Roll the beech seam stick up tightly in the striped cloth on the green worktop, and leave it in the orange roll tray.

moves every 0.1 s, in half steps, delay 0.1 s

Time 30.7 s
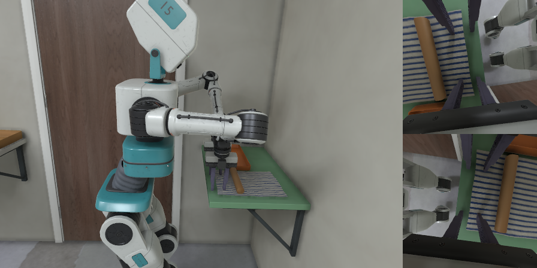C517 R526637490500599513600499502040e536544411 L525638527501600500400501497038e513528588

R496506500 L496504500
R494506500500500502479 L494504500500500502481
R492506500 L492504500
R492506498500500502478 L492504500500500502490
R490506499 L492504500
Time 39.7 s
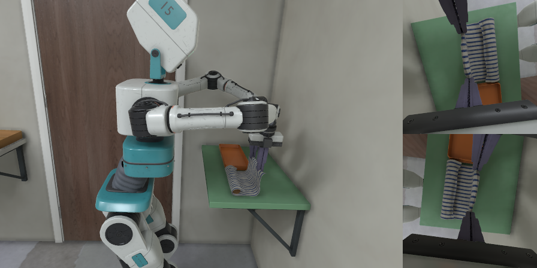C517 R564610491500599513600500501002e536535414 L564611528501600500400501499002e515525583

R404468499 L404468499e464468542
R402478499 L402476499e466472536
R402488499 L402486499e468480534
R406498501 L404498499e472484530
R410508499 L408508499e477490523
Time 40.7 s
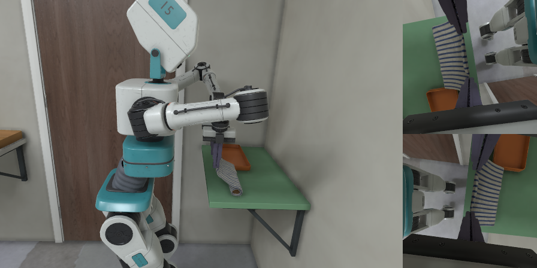C517 R519613491500599513600500501002e534530411 L519614528500600500400500499002e504518596

R474542499 L474540499
R484530499 L484530501
R492520498500500500528 L492520500500500500528
R498510500 L496510500
hold
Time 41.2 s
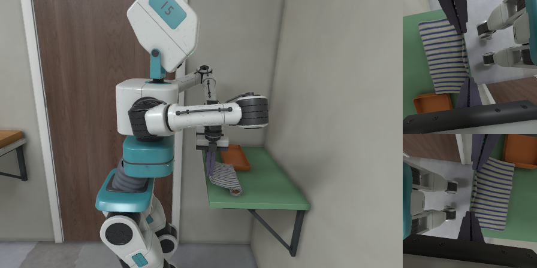C517 R515621491500599513600500501002e536533413 L515621528500600500400500499002e506522595

R500500500 L500500500
hold
hold
hold
hold
R506496498506500500503 L510500493500500500504
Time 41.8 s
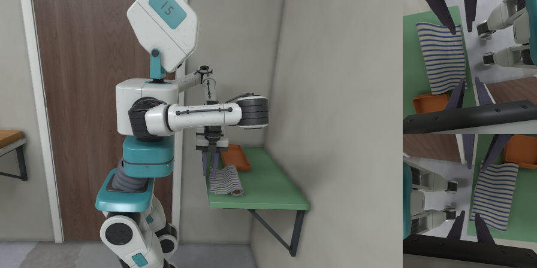C517 R515621491500599513600500501030e536533413 L515621528500600500400500499030e506522595

R514492493512500499511 L521500487500500500516
R521484487518500501500 L537500478
R529478482526500501520 L550500469500500500512
R537474480532500500500 L562502461e530502456
R539472478534500500529 L570504458500500500505e532508452
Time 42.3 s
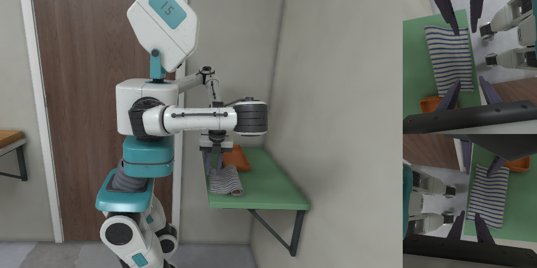C517 R521617488499596529600500501030e528537392 L524621522499600500400499499058e512523588

R541470476534500500500 L568510458e530512456
R539470478534500500535 L562514461
R537472480532500502500 L552518467
R533474480528500503503 L543518474
R525480485522500499500 L529514482498500498500
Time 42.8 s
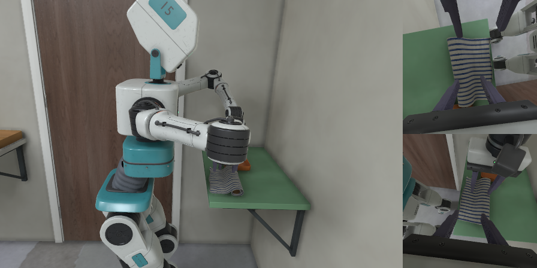C517 R531609482499582557600501501070e511545370 L540625512499600501400499499063e519528576

R516486491514500499500 L519508489
R508492498 L510504493
R504498500502500500500
hold
hold
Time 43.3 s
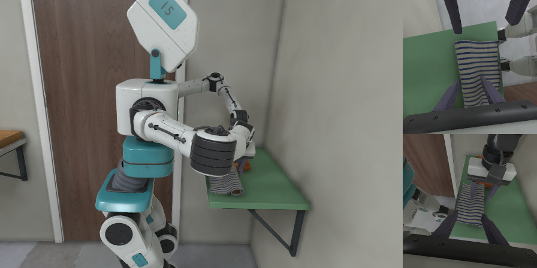C517 R534606480499576565600501501070e507546367 L544626510499600500400499499063e520529575

R512492491508500500500 L504506502
R523484485516500499500 L510512501500502500500
R527478481520500501500 L510522499500504500500
R529474480522500501500 L508530500500504500500
R531474480522500501500 L506534500
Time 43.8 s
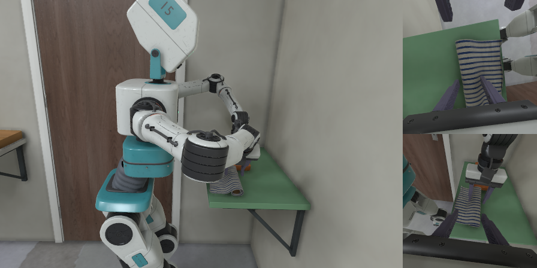C517 R539602477499568573600501501070e501549362 L546630510499600500400499501063e521532574

R533474478522500501500 L502532500e505512490
R531476480522500501500 L500524500
R525478483520500499500 L502514500
R515486489 L500508500
hold
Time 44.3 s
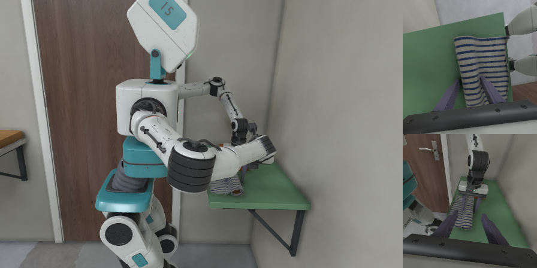C517 R547596471499553585600500501070e496552360 L546636510499600500400499501063e522535572

hold
L500500500500500500460
L500500500500500500460
L500500500500500500460
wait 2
L500500500500500500465
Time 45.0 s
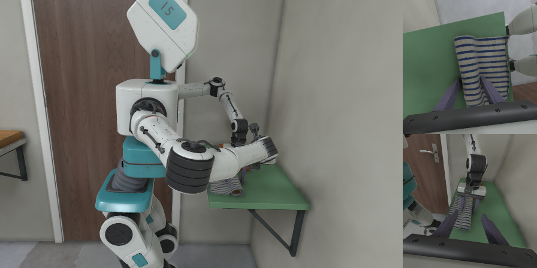C517 R547595471499553585600500501070e496552360 L546637510499600500400499501046e522535572

hold
hold
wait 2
R500500502506500500500 L500492500500500502500
R500498502512502499500 L500480500500502506500
R498496502518502501500 L500460500501502512500
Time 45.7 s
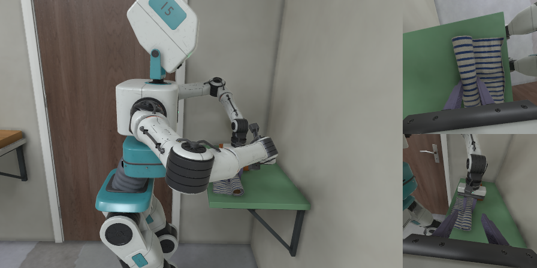C517 R547596472499550587600500501070e495553360 L546636510498600500400498501035e522535572

R496492504524500501500 L498444500501500516500
R498492504530502500500 L500424500501500524500
R498490502534502500500e488516497 L500412500502500530500e501480482
R498490500534502500500 L498404498502500534500e505480472
R498490502534502498500 L496400496502500536500e506486464
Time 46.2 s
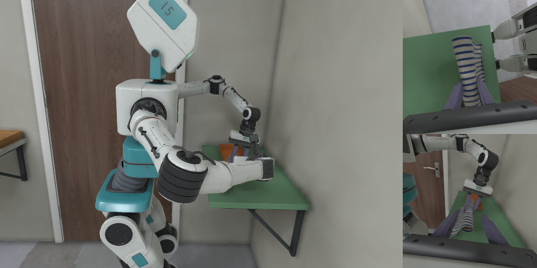C517 R546593472500526597600501500070e492557359 L546617510477597501403477502035e522530569

R498492502532502498500 L496406498500500534500e508492462
R500492502528502499500 L498416500500500530500e508494460
R500492500522502499500 L498438500501500524500
R500494500514500499500 L498462500503500516500
R500498500506500500500 L498482500
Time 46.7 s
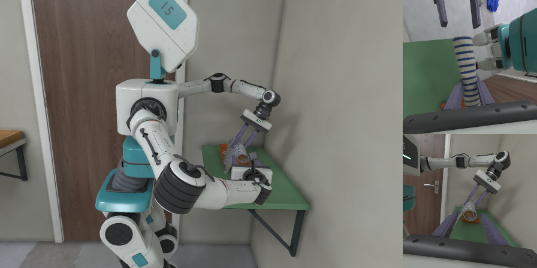C517 R546591473502501600600500498070e492563360 L545595509452587501413452502035e524529560

hold
R498500500
hold
hold
hold
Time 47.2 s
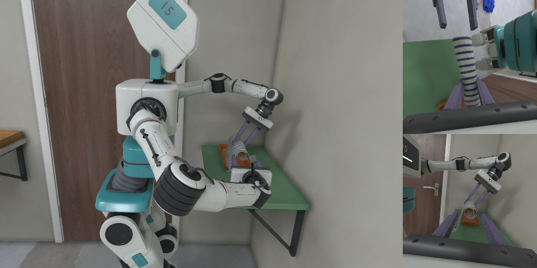C517 R546591473502500600600500498070e492563360 L545594509450587501413450501035e524529559

hold
R498500502 L500500502
hold
hold
hold
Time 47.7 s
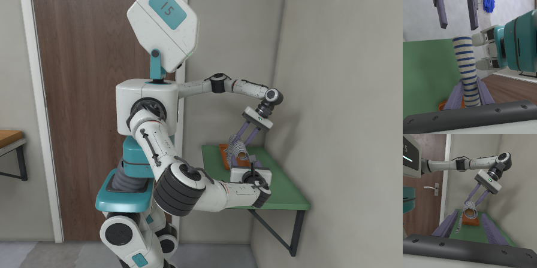C517 R546591473502500600600500498070e492563360 L545594510450587501413450501035e524529560

hold
hold
hold
hold
hold
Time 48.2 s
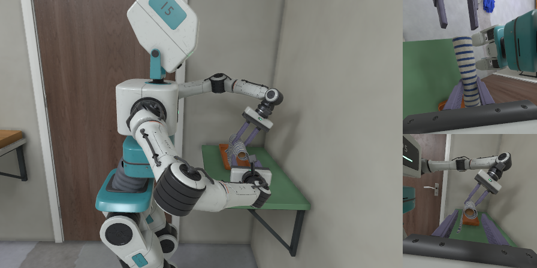C517 R546591473502500600600500498070e492563360 L545594510450587501413450501035e524529560

hold
hold
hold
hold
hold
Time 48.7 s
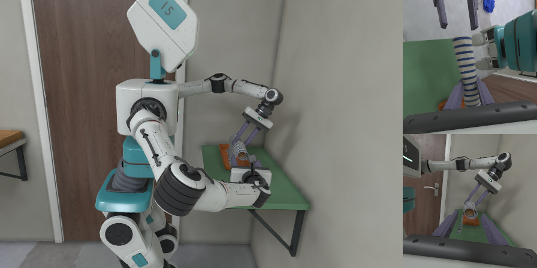C517 R546591473502500600600500498070e492563360 L545594510450587501413450501035e524529560

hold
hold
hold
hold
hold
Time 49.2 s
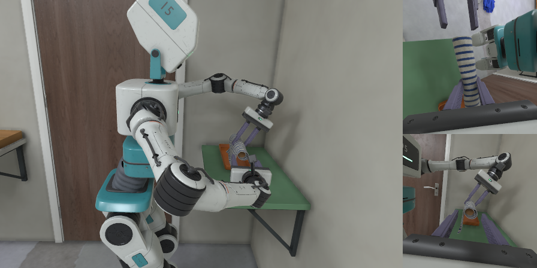C517 R546591473502500600600500498070e492563360 L545594510450587501413450501035e524529560

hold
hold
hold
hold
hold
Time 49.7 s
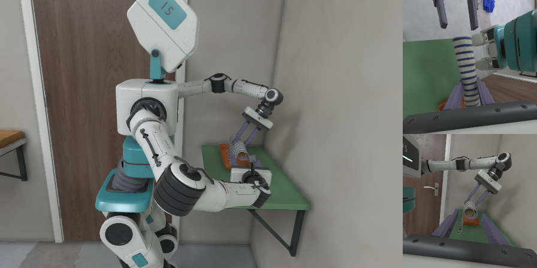C517 R546591473502500600600500498070e492563360 L545594510450587501413450501035e524529560

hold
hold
R501500514
R502500532
R501500552
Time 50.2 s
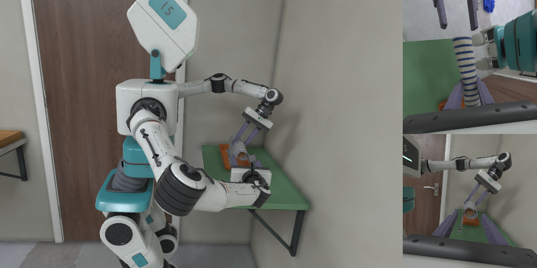C517 R546591475502500600600500498070e493565361 L545594510450587501413450501035e524529560

R502500566500500500494
R502500574
R500498574500500500484
R500498568
R501500558500500500494
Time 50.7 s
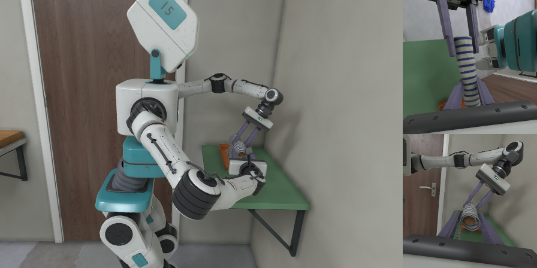C517 R546591494502499600600500498054e503572369 L545594510450587501413450501035e524529560

R502500542
R501500524
R501500510
hold
hold
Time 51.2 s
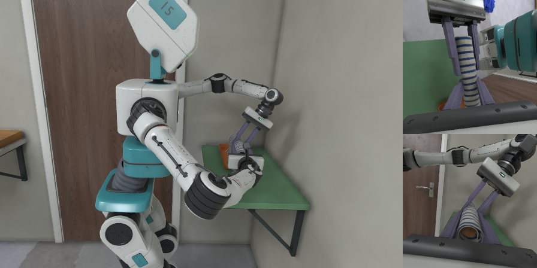C517 R547591502502499600600500498048e507574372 L545594510450587501413450501035e524529560

R500500500500500500490
R500500500500500500490
R500500500500500500490
hold
R500500498500500500490
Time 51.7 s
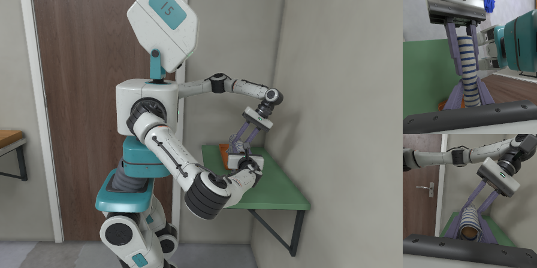C517 R547591502502499600600500498038e507574372 L545594510450587501413450501035e524529560

R500500498500500500490
R500502500500502500490 L500500500
R500502500500502500490
R500500500500500502490
hold
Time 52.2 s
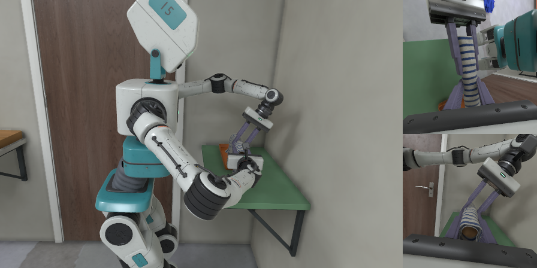C517 R546591502502499600600500498036e507574372 L545594510450587501413450501035e524529559

hold
hold
L500498500500500500525
R502500498 L500500500
R502500496498500500500 L500500500500500498500
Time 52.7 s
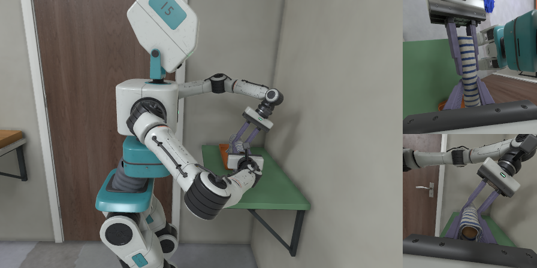C517 R547591502502499600600500498036e507574372 L545594510450587501413450501040e524529559

R502500496498500502500 L500500500500500496500
R498498500500500508500 L500500500500500494500
R498498500501500522500 L502502500499500482500
R500498500502500536500e508484500 L504502500498500470500
R500498500502500542500 L504500500498500464500
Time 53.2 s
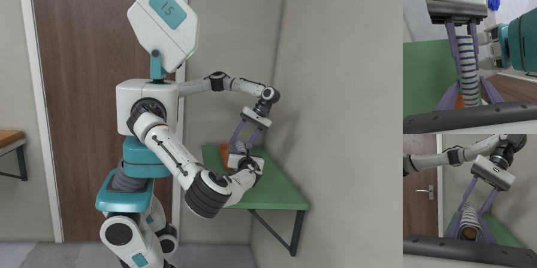C517 R547591501502500600599516498036e507571372 L546594510462593501407462502060e522525565

R500498500502500544500 L504502500500500462500e474458541
R500500500500500544500 L504502500500500464500
R500498500500500544500 L502500500498500464500
R500500502500500544500 L504500500498500464500
R500500500502500544500 L504500500500500464500e475466523
